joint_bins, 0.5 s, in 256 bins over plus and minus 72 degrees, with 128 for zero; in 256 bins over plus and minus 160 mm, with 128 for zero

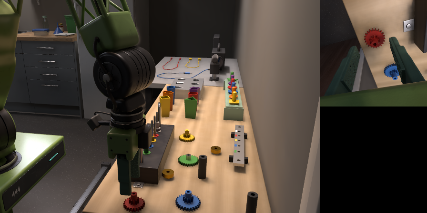R joints 19 20 135 0 24 -19, 548 -165 56, 0 0 -100, 0 100 0, 54. Torso joints 544. Base. Camera 718 -699 426, -18 93 -33, 98 19 0

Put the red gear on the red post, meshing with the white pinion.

127 134 130 128 120 129 65 128 128 128 128
